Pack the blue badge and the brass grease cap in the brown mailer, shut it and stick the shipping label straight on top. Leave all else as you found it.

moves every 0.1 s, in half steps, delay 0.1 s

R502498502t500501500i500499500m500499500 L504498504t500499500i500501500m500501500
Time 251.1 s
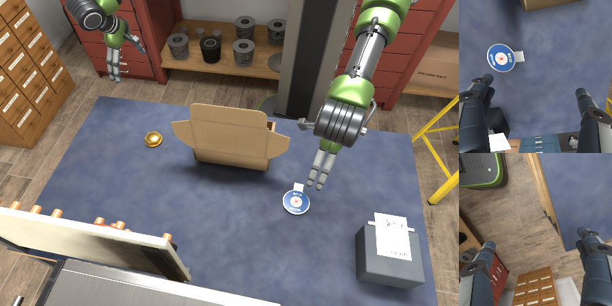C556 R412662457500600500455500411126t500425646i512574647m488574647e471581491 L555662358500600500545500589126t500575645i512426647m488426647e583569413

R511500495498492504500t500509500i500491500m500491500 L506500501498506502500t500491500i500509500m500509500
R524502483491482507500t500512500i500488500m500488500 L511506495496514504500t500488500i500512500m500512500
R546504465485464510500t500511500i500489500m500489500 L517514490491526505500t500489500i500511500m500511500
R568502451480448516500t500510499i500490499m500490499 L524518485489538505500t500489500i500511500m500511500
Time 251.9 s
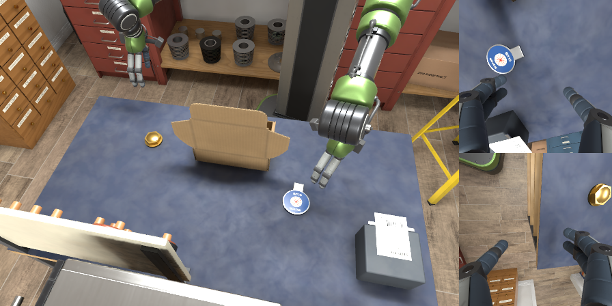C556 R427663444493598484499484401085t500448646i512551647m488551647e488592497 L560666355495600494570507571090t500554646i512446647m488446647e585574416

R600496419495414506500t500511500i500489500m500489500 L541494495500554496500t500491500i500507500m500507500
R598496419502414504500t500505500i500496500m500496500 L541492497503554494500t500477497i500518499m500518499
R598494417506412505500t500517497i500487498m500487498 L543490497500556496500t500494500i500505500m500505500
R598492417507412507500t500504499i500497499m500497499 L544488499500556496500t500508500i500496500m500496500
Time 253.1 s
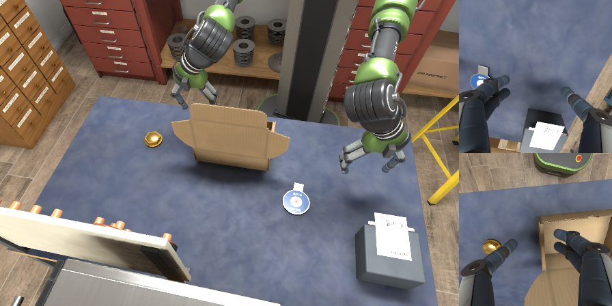C556 R473661405503600498599497484058t500462645i512537647m488537647e507592487 L580662353497600500600503491082t500550646i512451647m488451647e596588433

R509498495 L504496502
hold
hold
hold
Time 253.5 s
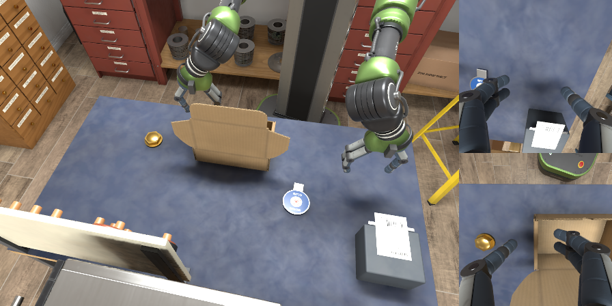C556 R475660403502600500599498490058t500462645i512537647m488537647e508591486 L581661353498600501599502487082t500550646i512451647m488451647e597588433

hold
hold
R500498504 L500498504
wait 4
B504498496
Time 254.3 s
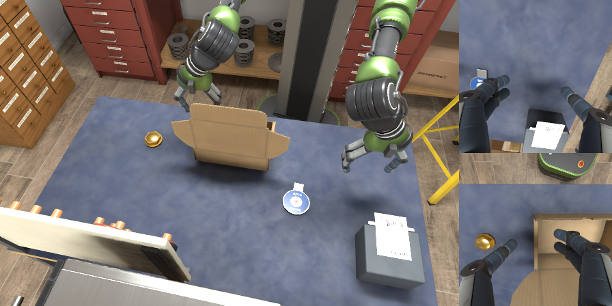C556 R475660403502600500599498489058t500462645i512537647m488537647e508591486 L581661353498600501599502487082t500550646i512451647m488451647e597588433

B514492487
L498498502 B526484477
B534478470
B537477467
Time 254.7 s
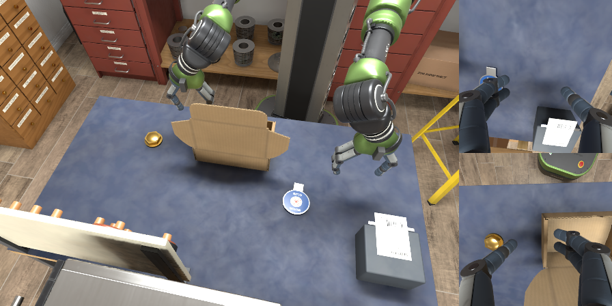C556 R467659404501600499599499486058t500462645i512537647m488537647e501591484 L571661350497600500599503484082t500550646i512451647m488451647e588588429

B533479470
B524485479
B510493490
L519492510498500504500
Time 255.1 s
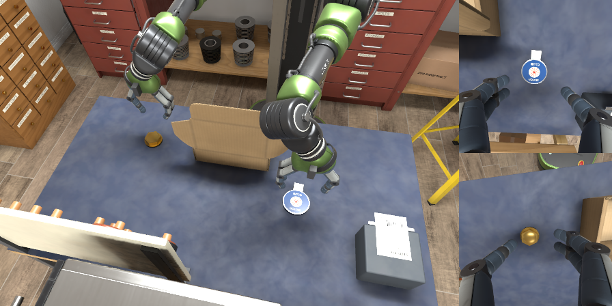C556 R439662404503600500597497477058t500462645i512537647m488537647e484591483 L538662341499600501597501475082t500550646i512451647m488451647e566588420

hold
hold
hold
hold
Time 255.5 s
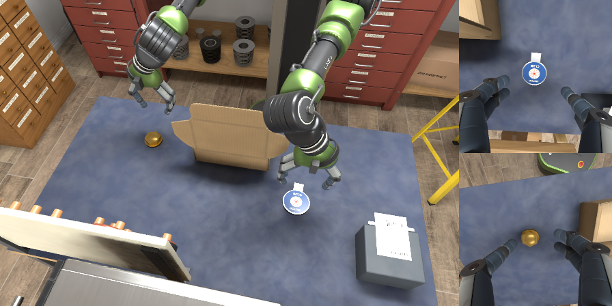C556 R442659407501600499597499477058t500462645i512537647m488537647e484591484 L541660343497600500597503475082t500550646i512451647m488451647e567589421

hold
hold
hold
hold
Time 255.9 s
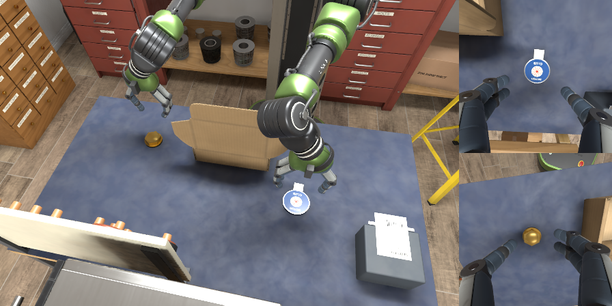C556 R439661405502600500597498477058t500462645i512537647m488537647e484591483 L538661341498600501597502475082t500550646i512451647m488451647e566589420

R506496505
hold
hold
hold
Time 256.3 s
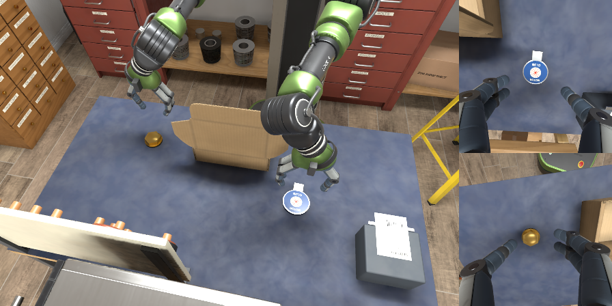C556 R441660406502600499597498477058t500462645i512537647m488537647e484591483 L540661342497600500597503475082t500550646i512451647m488451647e566589420

R500508502e498508498 L500506502e498508498
R502522504e498522498 L502520504e498522498
R504536504e498538498 L504536504e498538498
R502540502e498542496 L502542502e498542496
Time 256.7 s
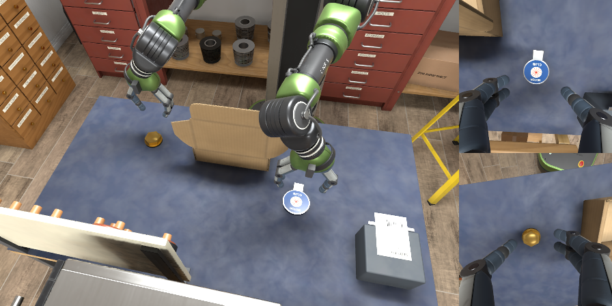C556 R440662406502600499597498477058t500462645i512537647m488537647e484593483 L539662342498600500597502475082t500550646i512451647m488451647e566590420

R500532502e498534496 L500534502e498534496
hold
R500506502 L500504502
hold
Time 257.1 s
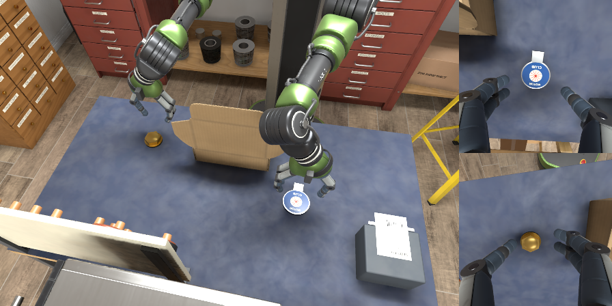C556 R441667406502600499597498477058t500462645i512537647m488537647e484599483 L539668342498600500597502475082t500550646i512451647m488451647e566596420

hold
hold
hold
R489508487500504500500 L500518502
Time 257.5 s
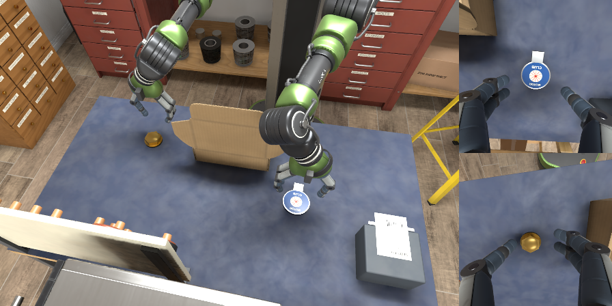C556 R441668406502600499597498477058t500462645i512537647m488537647e484599483 L540668342498600500597502475082t500550646i512451647m488451647e566596420

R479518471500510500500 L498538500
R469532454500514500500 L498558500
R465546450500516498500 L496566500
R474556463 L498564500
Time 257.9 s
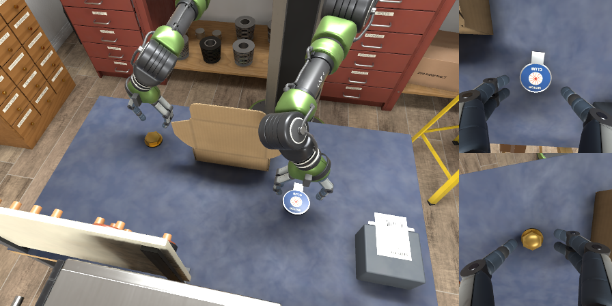C556 R438671402502600500596498473058t500462645i512537647m488537647e481595477 L539674342498600501597502475082t500550646i512451647m488451647e565595419

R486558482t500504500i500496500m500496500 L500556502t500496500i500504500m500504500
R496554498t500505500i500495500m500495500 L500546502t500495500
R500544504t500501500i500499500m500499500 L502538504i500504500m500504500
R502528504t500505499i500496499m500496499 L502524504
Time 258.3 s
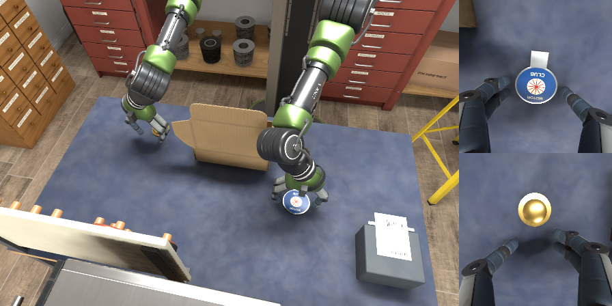C556 R434680396503600500595497468053t500464645i512535647m488535647e476587465 L539684341498600501597502475077t500547646i512453647m488453647e563592415

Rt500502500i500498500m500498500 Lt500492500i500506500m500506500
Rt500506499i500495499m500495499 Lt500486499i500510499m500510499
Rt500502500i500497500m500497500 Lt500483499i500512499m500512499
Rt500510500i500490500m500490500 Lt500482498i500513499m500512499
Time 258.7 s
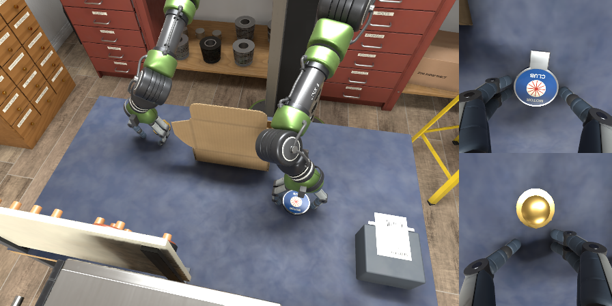C556 R434684397503600499595497468046t500468645i512532646m488532646e475583461 L539685341499600500597501475072t500546645i512456646m488457646e561591413

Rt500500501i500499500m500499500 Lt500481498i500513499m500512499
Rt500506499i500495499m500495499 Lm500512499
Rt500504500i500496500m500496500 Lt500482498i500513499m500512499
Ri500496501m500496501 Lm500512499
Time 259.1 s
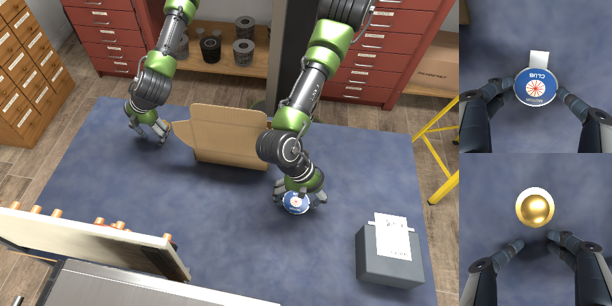C556 R434684397503600499595497468036t500473645i512526646m488526646e475583461 L539685341499600500597501475064t500542644i512460646m488461646e561591413

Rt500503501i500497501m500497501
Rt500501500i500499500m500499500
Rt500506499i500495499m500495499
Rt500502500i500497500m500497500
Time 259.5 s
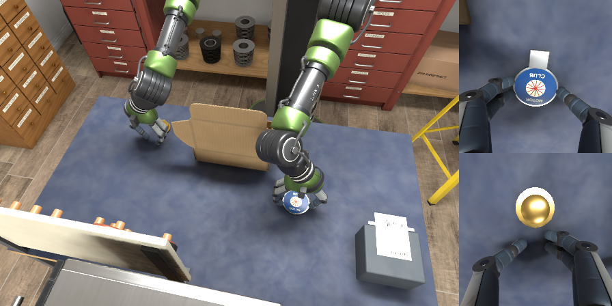C556 R434684397503600499595497468027t500478645i512522647m488522647e475583461 L539685341499600500597501475064t500542644i512460646m488461646e561591413

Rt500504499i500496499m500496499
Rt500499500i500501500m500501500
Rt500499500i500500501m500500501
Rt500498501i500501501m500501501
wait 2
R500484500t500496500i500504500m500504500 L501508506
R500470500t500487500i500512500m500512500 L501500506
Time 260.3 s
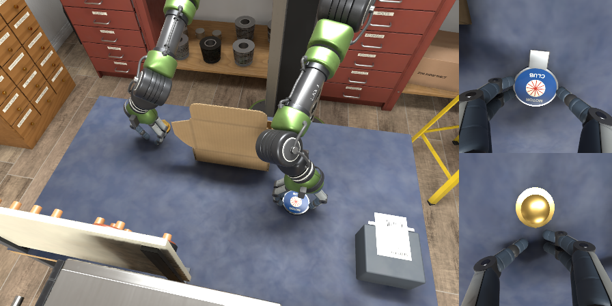C556 R434684397503600499595497468023t500479645i512520647m488520647e475583461 L539685341499600500597501475064t500542644i512460646m488461646e561591413

R500452502t500483500i500517500m500517500 L501488506
R502440504 L501474506
R505434513 L501462506
R511438525500502500500 L502456504
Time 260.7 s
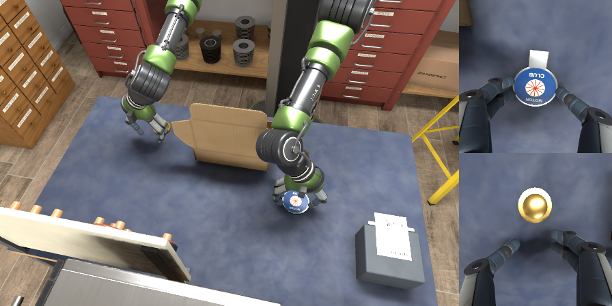C556 R434678396502600500595497468053t500464646i512534647m488534647e477588467 L539684341498600501597502475063t500541644i512460646m488460646e562593415

R519452544 L502454504
R526468557500502500500 L502458504
R523482559500502500500 L500462502
R521488549 L500470502
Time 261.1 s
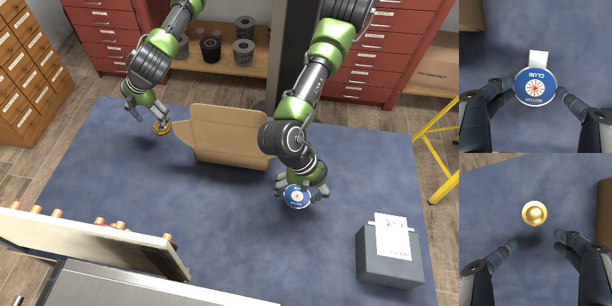C556 R437669402502600499594497467058t500462645i512537647m488537647e481595477 L539677342498600500597502475063t500540644i512459646m488460646e564595418

R512494532
hold
R501498506
hold
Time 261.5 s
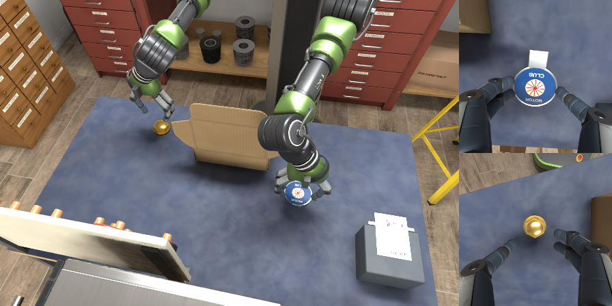C556 R439668408502600499594498467058t500462645i512537647m488537647e483599484 L539674342498600500597502475063t500540644i512459646m488460646e565595419

hold
R500522504
R502544504500502500500
R502564504
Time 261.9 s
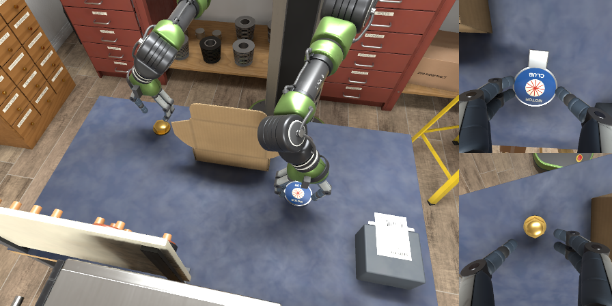C556 R439669408502600499594498467058t500462645i512537647m488537647e483599484 L539674342498600500597502475063t500540644i512459646m488460646e565595419

R500568502t500504500i500496500m500496500
R500564502t500503500i500498500m500498500
R500554504t500508499i500494499m500494499
R502534504t500502500i500498500m500498500
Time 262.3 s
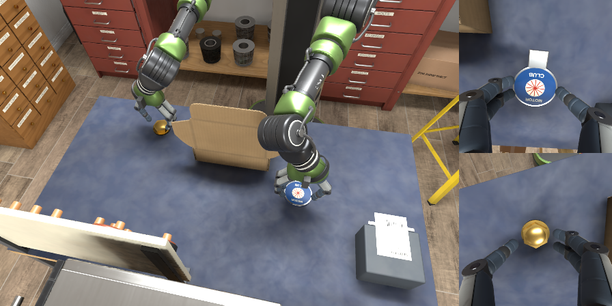C556 R439680408503600500594498466054t500464645i512535647m488535647e482597481 L539674342498600500597502475063t500540644i512459646m488460646e565595419

R502516502498500502500t500507499i500494499m500494499
Rt500499500i500499500m500499500 L502496502
Rt500503500i500496500m500496500
Rt500510500i500489500m500489500
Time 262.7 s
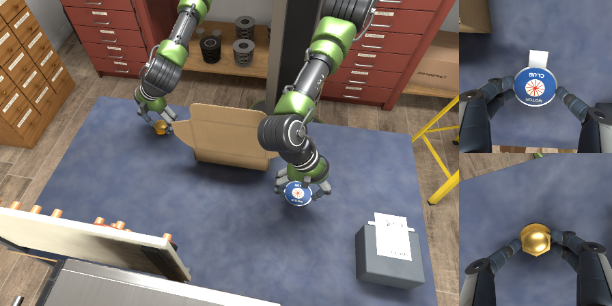C556 R439684408502600499594498466044t500469645i512531646m488531646e482597479 L539674342498600500597502475063t500540644i512459646m488460646e565595419

Rt500503500i500498500m500498500
Rt500507498i500494498m500495498
Rt500513496i500490497m500492497
Rm500490497
Rt500514496i500487497m500489497
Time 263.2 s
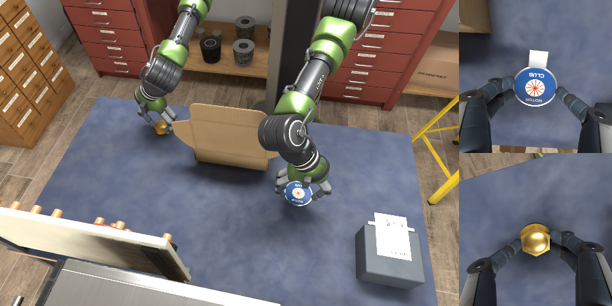C556 R439684408502600499594498466039t500472645i512529646m488528646e482597479 L539674342498600500597502475063t500540644i512459646m488460646e565595419

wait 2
R500478504
R500458504 L502492504500502500500
R495448506500496500500 L517466512504508500500
R491452509500490498500 L533436524508516503500
